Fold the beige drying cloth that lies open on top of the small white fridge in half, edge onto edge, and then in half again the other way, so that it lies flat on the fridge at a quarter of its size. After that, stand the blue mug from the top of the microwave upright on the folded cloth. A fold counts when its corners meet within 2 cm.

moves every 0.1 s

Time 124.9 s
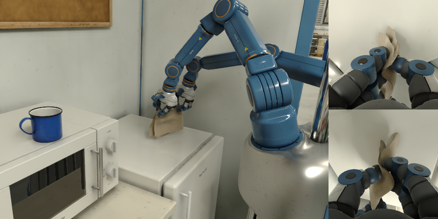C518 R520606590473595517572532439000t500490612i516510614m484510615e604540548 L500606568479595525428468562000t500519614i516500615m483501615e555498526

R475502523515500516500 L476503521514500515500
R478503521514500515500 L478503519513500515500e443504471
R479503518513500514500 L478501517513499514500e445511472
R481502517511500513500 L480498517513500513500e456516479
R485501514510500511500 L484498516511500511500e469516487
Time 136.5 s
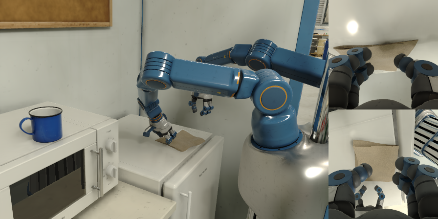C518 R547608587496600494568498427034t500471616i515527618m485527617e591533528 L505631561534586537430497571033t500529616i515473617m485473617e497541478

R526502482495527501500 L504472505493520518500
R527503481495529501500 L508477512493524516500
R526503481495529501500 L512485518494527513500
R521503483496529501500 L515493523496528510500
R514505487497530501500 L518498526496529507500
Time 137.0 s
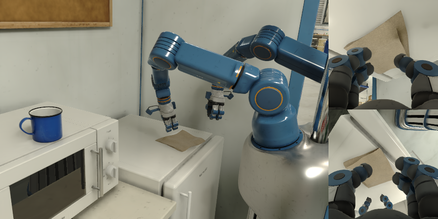C518 R560609578490599490527493404034t500471616i515527618m485527617e591521518 L509621568521596516466492594033t500529616i515473617m485473617e503530494

R505507490498530501500 L519500527496530506500
R497508493498530500500 L519501528497530506500
R491510496499530500500 L520501528497529505500
R486511498500529500500 L520501528497529505500
R485511498500528500500 L520501528497529506500
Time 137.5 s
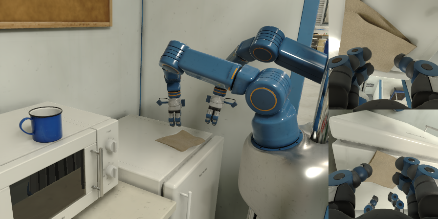C518 R559615574483599496465490407034t500471616i515527618m485527617e588523512 L520621585514599497527499596033t500529616i515473617m485473617e512538515

R485510499500527500500 L519502527497529506500
R488508499500522500500 L519509524497527506500
R492505499500515500500e494511493 L518518519497523505500
R496502499500508500500 L514523510499514503500
L508525501500506501500
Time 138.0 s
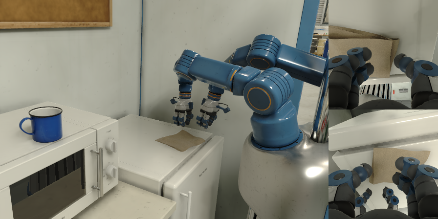C518 R553618573483599501435490425034t500471616i515527618m485527617e585529508 L529628597501599488566509575033t500529616i515473617m485473617e525547531

L503521497
L501516499
L500513500
L500511500
L500506499
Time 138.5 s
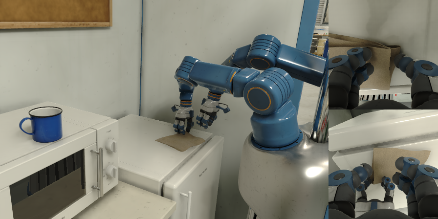C518 R553618573483599501435490425034t500471616i515527618m485527617e585529508 L530638596501599488567509574033t500529616i515473617m485473617e526553532

hold
hold
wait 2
L499500499t500495500i500505500m500505500
L498500498
L498500497t500495500m500505500
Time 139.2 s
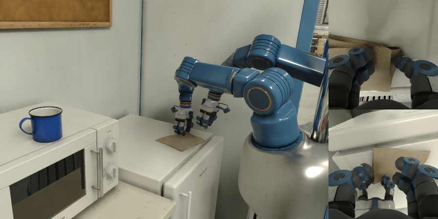C518 R553618573483599501435490425034t500471616i515527618m485527617e585529508 L530638596501599488567509574028t500526616i515476617m485475618e526553532

L498499497t500494500i500505500m500505500
L498498498t500495500i500505500m500505500
L498498498t500494500i500505500m500505500
L498498497t500494500i500505500m500506500
L498498497t500494500i500505500m500506500
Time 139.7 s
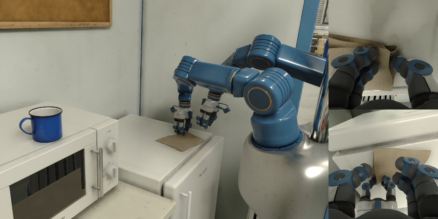C518 R553618573483599501435490425034t500471616i515527618m485527617e585529508 L529638595501599488567509574015t500519616i515481618m485482618e524552530

L498499498t500494500i500506500m500506500
L498499498t500494499i500507502m500507502
L498499497t500494499i500507502m500507501
Lt500494499i500508500m500508500
L499500498t500495500i500507499
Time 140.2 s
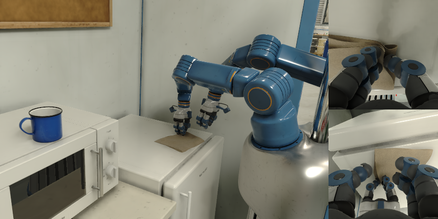C518 R553618573483599501435490425034t500471616i515527618m485527617e585529508 L528637593501599488567509574001t500512616i515488621m485489620e523551530

L499500499t500494500i500506498
Lt500494499m500505498
Lt500497499
Lt500499498i500501499
hold
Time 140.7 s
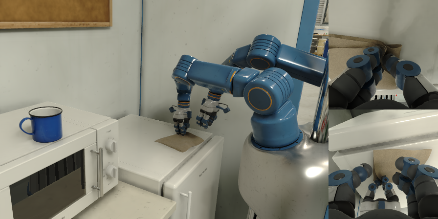C518 R553618573483599501435490425034t500471616i515527618m485527617e585529508 L527637593501599488567509574000t500510618i515490620m485491620e523551529

Lt500494497i500502499m500501500
Lt500490496i500505498m500503499
Lt500488494i500508497m500506497
hold
Li500509496
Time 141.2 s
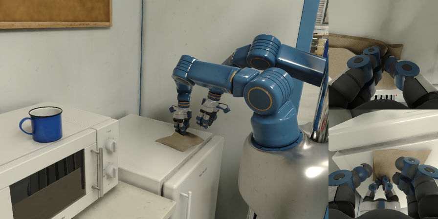C518 R553618573483599501435490425034t500471616i515527618m485527617e585529508 L527637593501599488567509574000t500508617i515490620m484491620e523551529

Lt500490493
hold
L500499499
L500496500
L502495501
L504496503
L505498504
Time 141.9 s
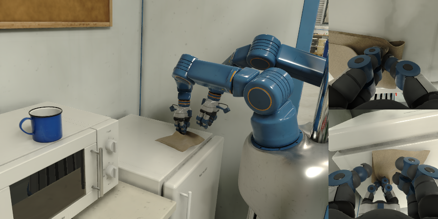C518 R553618573483599501435490425034t500471616i515527618m485527617e585529508 L528636594501599488567509574000t500508617i515491620m484491620e524551530

L505500505
L505500506
L505499505
L504499503
L502500502
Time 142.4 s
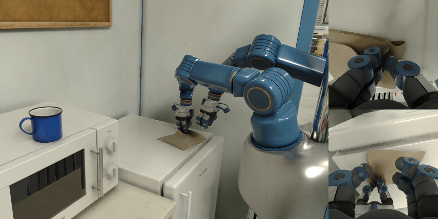C518 R553618573483599501435490425034t500471616i515527618m485527617e585529508 L530636597501599488567509574000t500508617i515491620m484491620e526552532

hold
hold
hold
L500496498
L499493498
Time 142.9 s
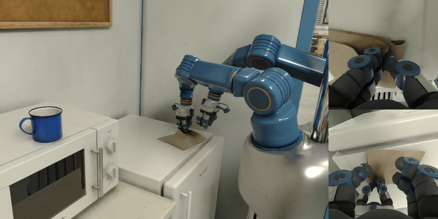C518 R553618573483599501435490425034t500471616i515527618m485527617e585529508 L531635597501599488567509574000t500508617i515491620m484491620e526551532

L499492498
L499492497
L500491498
L502492499
L503494500
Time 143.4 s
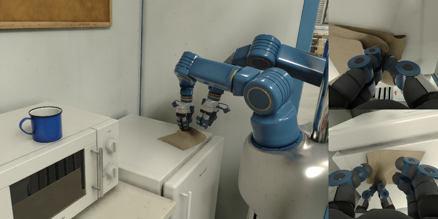C518 R553618573483599501435490425034t500471616i515527618m485527617e585529508 L531631596501599488567509574000t500508617i515491620m484491620e525548531

L503495501
hold
hold
L500499500
hold
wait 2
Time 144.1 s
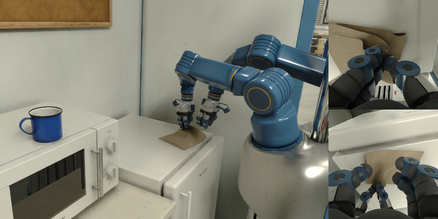C518 R553618573483599501435490425034t500471616i515527618m485527617e585529508 L531630596501599488567509574000t500508617i515491620m484491620e525548531

R499504502t500498500i500502500m500503500 L501502501t500490494
R498508505500501501500t500495500i500505500m500505500 L501503502499501500500t500497497i500501499m501501499
R497510507m500505500 L501504502499502500500t500512500i500488500m501488500
R498510507501501501500i500503500 L502504502499502500500t500522500i500480499m501480499
R498510507 L501504503499501501500t500524500i500478497m500478498
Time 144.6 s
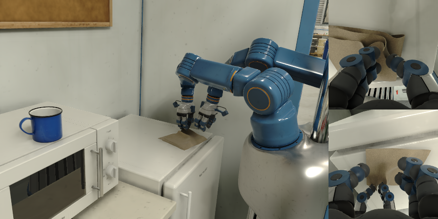C518 R552623576482598502434490426042t500467616i515532618m485531617e585532511 L532632598501599486568510572015t500520617i515483620m485482619e527550533

R497510506500501500500 L501503503499502501500t500517499
R498510506500502500500 L501504502499502500500t500510499
R498510507 L501504502499501500500m500494499
R497510507501501501500 L501503502499501500500
R498510507 L502503503499502500500
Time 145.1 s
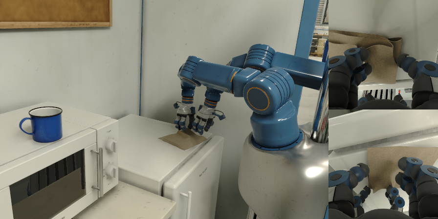C518 R551629580482598503432490427043t500466616i515532618m485532617e585537515 L532634599500599484570512570042t500533616i515469617m485469617e530553535

R498509507500501501500 L502504503
R498510506500501501500 L501503502
R498509505 L502502501
R498507504501501500500 L502501501
L501500501
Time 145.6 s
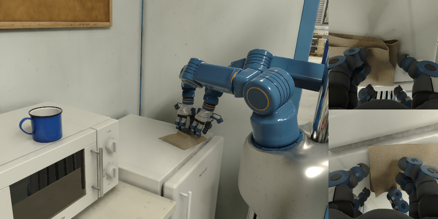C518 R549633583481598504431489428043t500466616i515532618m485532617e585542518 L533635600500599484571512569043t500534616i515468617m485468617e532555536

R501501501
hold
hold
R499506501 L501505498
R498513502 L502509497
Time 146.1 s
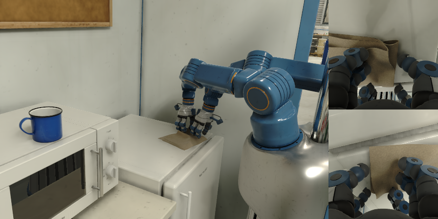C518 R549636584481598504431490428043t500466616i515532618m485532617e585543519 L533637600500599484571512569043t500534616i515468617m485468617e532555537

R498514501 L501510498
R499510500 L500508500
R500505500 L499506499
hold
hold
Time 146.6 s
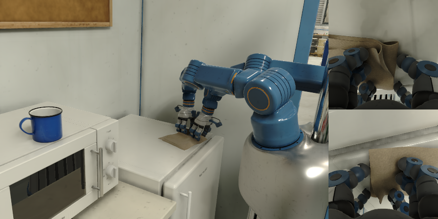C518 R549638584481598505431490428043t500467615i515532618m485532617e585546520 L534638600500599485571511570042t500533615i515468617m485468617e532557536

hold
R500505499496500504500t500504501i500494500m500495500 L499505499496500503500t500496501i500505500m500505500
R499505499494500506500 L498505499495500505500
R498506498494500505500m500495500 L498506498495500505500i500505500m500505500
R496507496495500504500t500504501i500494500m500495500 L496507496496500504500t500495500i500506500m500505500
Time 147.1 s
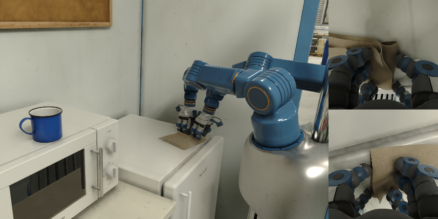C518 R549638584476597500432483429034t500471615i515527618m485528618e587545523 L534638600496598481571517569034t500529616i515472618m485473617e536557538

Rt500504501i500494500m500495500 L495507495497500503500t500496500i500505500m500505500
R497507496497500502500t500504501i500494500m500495500 L495506495496500502500t500496501i500506500m500505500
R497506496496500503500t500504501i500494500m500494500 L495506496496500502500t500497501i500506500m500505500
R497506496t500504501i500494500m500494500 L496505497497500503500t500497501i500506500m500505500
R496505496497500502500t500503501i500494500m500494500 L496505496t500497501i500506500m500505500
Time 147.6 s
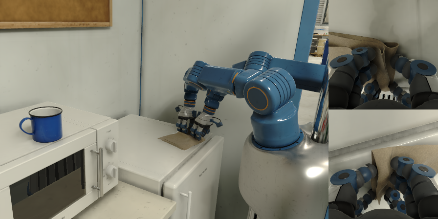C518 R548638584473596497432479429019t500479615i515520618m485521618e587545525 L533638599492597478570521568020t500521615i515479618m485479618e537558539

R496505496t500503501i500493499m500494500 L496504496498500502500t500497501i500506499m500505500
R497504496498500502500t500503501i500492501m500494499 L496504497498500501500t500497501i500507499m500506500
R497504496t500503501i500492502m500493500 L497503497t500497501i500507501m500506500
R498503497t500504500i500491500m500492502 Lt500497501i500507502m500507501
R498503497t500504500m500493502 L497503497t500496501i500508501m500507502
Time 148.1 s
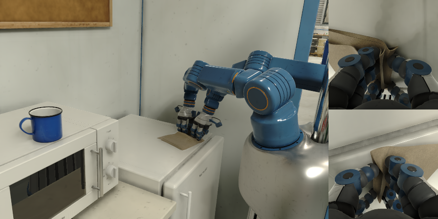C518 R547638582471596495433476430009t500482616i516512621m485514619e588544525 L532638598491597476570523568010t500518616i515486619m485485619e537558539

R498504497500500499500t500500499i500499499m500492500 L497503497t500495500m500508501
R498504497t500500499m500493498 L497503497500500499500t500499499i501501499m500508499
R498503497501500499500 L496502497
R498503497501500499500m500496498 L497502498501500498500
R499502497501500499500 L498502499m500504498
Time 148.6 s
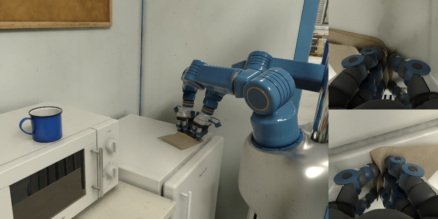C518 R546638582473596497433479429006t500480616i516511620m485507619e587545524 L531638597493597478570521568004t500517616i514489619m485492620e535557538

Rm500498499 L499501499
hold
Rt500503498i500498499m500501500
Rt500509495i500492496m500495497 Li501500500m500497501
R500501499t500515491i500487492m500489494 Lt500494496i501505497m500503498
Rt500515490i500486491m500488492 L499500500t500488493i501510494m500509495
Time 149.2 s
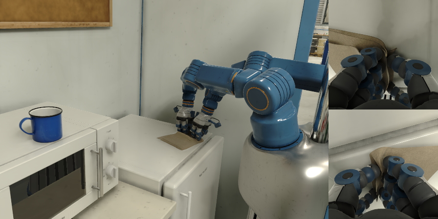C518 R546638581473596497433479429000t500485614i516507618m485505618e587544523 L531638597493597478570521568003t500517616i514490619m484493619e534556538

R500500500t500512492m500489493 Lt500484490i501514491m500513492
Rt500510494 Lt500487492i501511493
R502500499i499491494 L499499500t500488492
R502499499 L499498500
R501497498 L499497500
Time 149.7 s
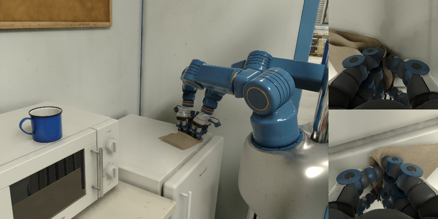C518 R546637581473596497433479429000t500487613i516506617m485504618e587544523 L531638597493597477571521568000t500514614i514493617m484494619e534556537

R501496498 L498495499
R500493497 L497492499
R499490497 L497490498
R498489496i499491495 L496489497
R498490495 L496489497
